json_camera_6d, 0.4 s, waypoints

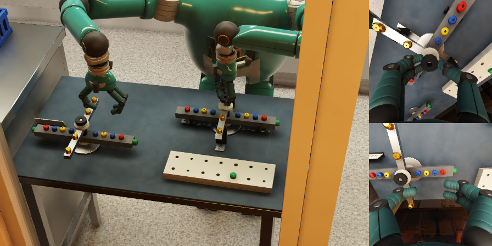R -238 -38 1787, 2 75 66, 98 12 -17, 47, tips 0 -33 130, 12 31 131, -12 31 131. L 128 -80 1864, 4 75 66, 31 62 -72, 25, tips 0 21 145, 12 -22 146, -12 -20 146. Base. Camera 1303, -4 -75 -66
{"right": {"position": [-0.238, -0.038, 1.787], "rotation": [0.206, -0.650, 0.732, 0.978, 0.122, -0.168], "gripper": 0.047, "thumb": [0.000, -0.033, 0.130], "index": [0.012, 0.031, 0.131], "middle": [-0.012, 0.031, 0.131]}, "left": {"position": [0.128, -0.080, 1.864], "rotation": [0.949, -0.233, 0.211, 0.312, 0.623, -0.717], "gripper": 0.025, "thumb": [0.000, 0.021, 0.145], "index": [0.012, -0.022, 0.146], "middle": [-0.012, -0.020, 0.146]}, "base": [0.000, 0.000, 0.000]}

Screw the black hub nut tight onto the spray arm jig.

{"right": {"position": [-0.238, -0.038, 1.787], "rotation": [0.206, -0.650, 0.732, 0.978, 0.122, -0.168], "gripper": 0.047, "thumb": [0.000, -0.033, 0.130], "index": [0.012, 0.031, 0.131], "middle": [-0.012, 0.031, 0.131]}, "left": {"position": [0.129, -0.074, 1.869], "rotation": [0.999, -0.046, 0.003, 0.033, 0.662, -0.749], "gripper": 0.010, "thumb": [0.000, 0.000, 0.136], "index": [0.012, -0.005, 0.141], "middle": [-0.012, -0.004, 0.141]}, "base": [0.000, 0.000, 0.000]}
